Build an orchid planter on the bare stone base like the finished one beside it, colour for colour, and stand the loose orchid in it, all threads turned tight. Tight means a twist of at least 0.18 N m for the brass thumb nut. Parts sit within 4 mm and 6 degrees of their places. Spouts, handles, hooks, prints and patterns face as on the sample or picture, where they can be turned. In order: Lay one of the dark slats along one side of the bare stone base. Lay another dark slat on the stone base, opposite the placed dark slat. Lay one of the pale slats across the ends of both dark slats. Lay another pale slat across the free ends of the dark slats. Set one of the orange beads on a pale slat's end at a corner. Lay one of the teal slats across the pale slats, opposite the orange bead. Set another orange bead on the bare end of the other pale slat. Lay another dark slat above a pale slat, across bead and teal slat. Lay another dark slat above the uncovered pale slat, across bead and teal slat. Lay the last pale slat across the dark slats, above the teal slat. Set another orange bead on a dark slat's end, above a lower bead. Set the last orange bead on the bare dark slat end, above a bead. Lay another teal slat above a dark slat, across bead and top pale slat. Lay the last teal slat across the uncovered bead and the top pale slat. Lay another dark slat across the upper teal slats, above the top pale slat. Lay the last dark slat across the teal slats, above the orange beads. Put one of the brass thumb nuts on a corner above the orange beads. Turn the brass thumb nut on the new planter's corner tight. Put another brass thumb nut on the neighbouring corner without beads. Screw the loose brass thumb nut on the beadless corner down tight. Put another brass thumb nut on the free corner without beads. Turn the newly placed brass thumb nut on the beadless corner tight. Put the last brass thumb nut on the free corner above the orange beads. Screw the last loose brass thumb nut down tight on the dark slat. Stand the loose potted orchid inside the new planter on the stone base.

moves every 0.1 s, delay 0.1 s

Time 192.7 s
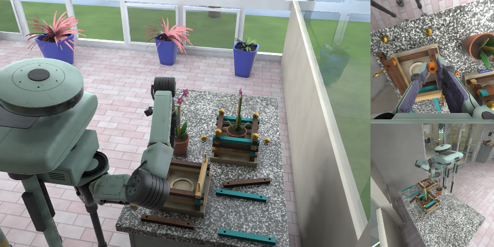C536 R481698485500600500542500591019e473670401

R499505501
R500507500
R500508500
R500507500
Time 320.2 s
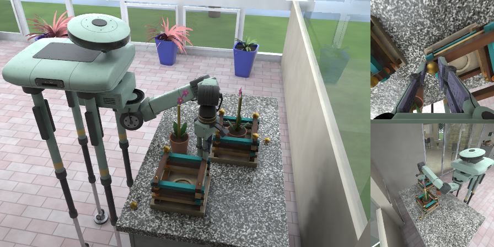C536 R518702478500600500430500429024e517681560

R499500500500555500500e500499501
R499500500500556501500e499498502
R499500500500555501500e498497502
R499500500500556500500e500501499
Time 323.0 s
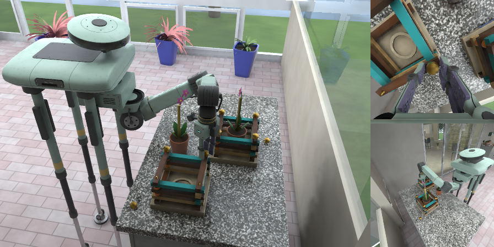C536 R517702478500600500566500575031e515675562

R500499500500445500500e496494503
R501500500500447500500e501502501
R500500500500446500500e500501501
R500500500500445500500e500501501
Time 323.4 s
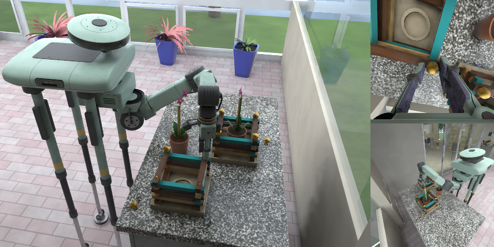C536 R518702478500600500482500598031e513672563

R500500500500445500500e501502501
R500500500500445500500e500500501
R500500500500446500500e501502501
R500500501500446499500e499498502
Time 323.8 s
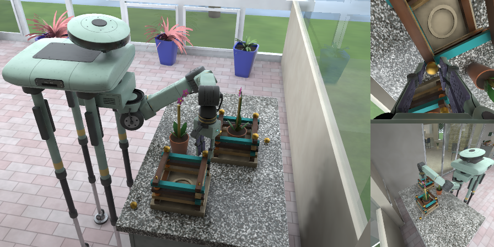C536 R517702478499600500415499553031e513672563

R500500500500444500500e500499501
R500500500500446500500e499499501
R500500500500446500500e500500500
R500500500500446500500e501501500
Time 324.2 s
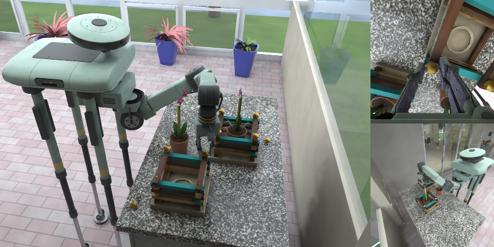C536 R517702478500600500403500475031e512672563

R499500500500446500500e500500501
R500500500500446500500e501502500
R500500500500445500500e500500500
R500500500500444500500e500500500
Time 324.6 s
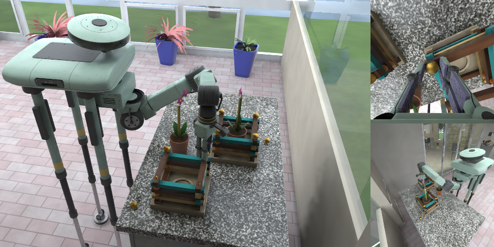C536 R517702479500600500450500413031e513672564

R500500500500445500500e500501499
R500500500500446500500e500500499
R500500500500445500500e501502499
R499500500500446500500e498496500
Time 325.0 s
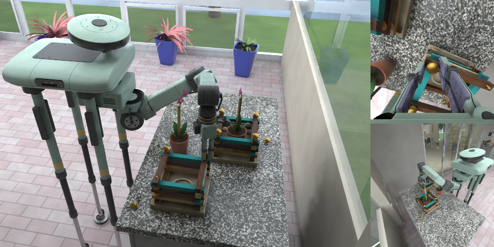C536 R517702479500600500531500405031e513672563

R500500500500446500500
R500500500500450500500e496493501
R500500500500468500500e502503498
hold
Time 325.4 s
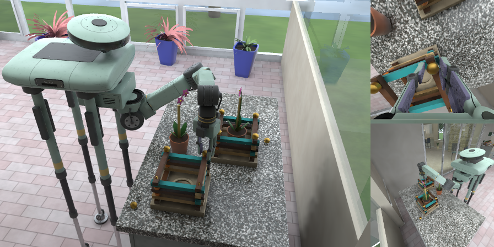C536 R517702479500600500589500454031e511669564

hold
hold
hold
R500500500
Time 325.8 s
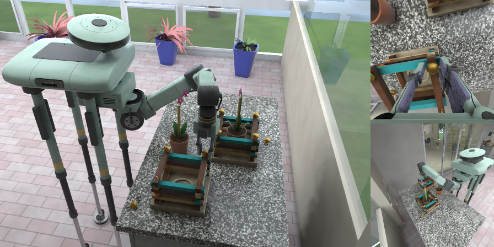C536 R517702478500600500593500464031e512670564

R500500500500502500491
R500500500500507500500
R500500500500520500500
R499500500500538500500
R499500500500551500496e511518493
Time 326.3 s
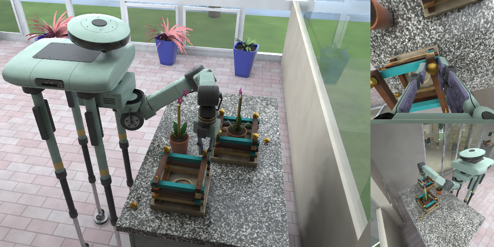C536 R517702478500600500590500456024e512672563

R499500500500555500500
R499500500500554500500
R499500500500556500500e505510496
R499500500500556500500
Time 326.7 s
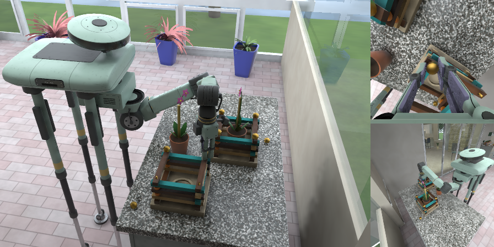C536 R518703478501600500528500404024e516679561

R499500500500555500500e501501500
R499500500500554501500e500500500
R499500500500554501500e499498501
R499500500500555501500
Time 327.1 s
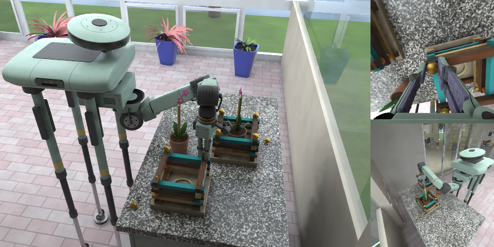C536 R518703478501600500458500409024e517680560

R499500500500555500500e500500500
R499500500500555500500e500500500
R499500500500555500500e499498501
R499500500500556501500e500500500
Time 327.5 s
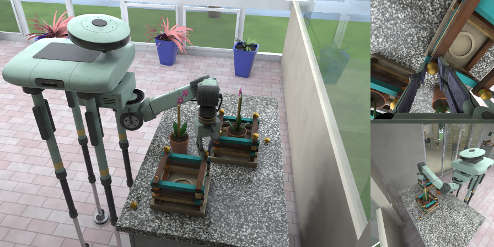C536 R518703478500600500402500478024e517681560

R499500500500555500500e499497501
R499500500500554500500e501501499
R499500500501555500500e499499499
R499500500501555500500e500501498
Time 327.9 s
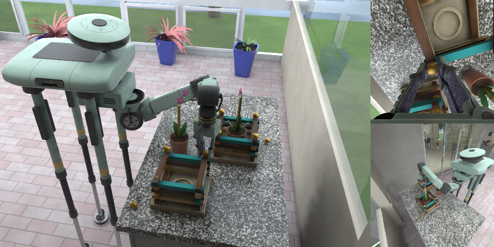C536 R518703478500600499413501549024e517680560

R499500500501554501500e499498500
R499500500501554501500
R499500500500555500500e500500499
R499500500500555500500e500500499
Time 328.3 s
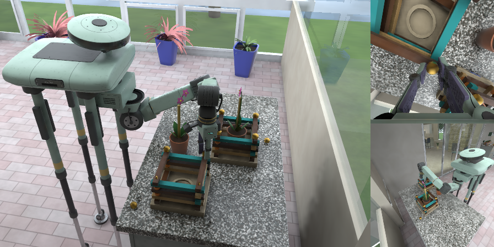C536 R518703478500600500475500597024e517681560

R499500500501555500500e499498500
R499500500501555500500e501501498
R499500500501555500500e499499500
R500500500501554500500
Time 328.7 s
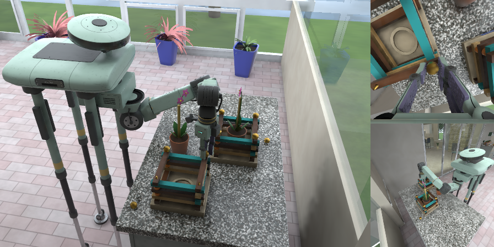C536 R517703478500600500554500584024e517681560

R500500500500555500500e503507496
R500500500500544500500
R500500500500520500500
hold
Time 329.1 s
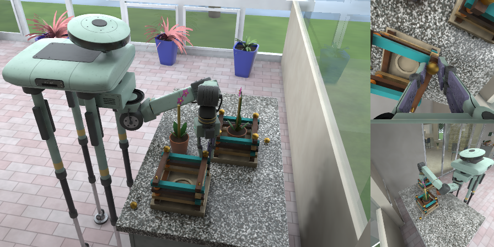C536 R517703478500600500599500515024e518683559

hold
R500500500500495500510
R500500500500487500507
R500500500500471500500e495488505
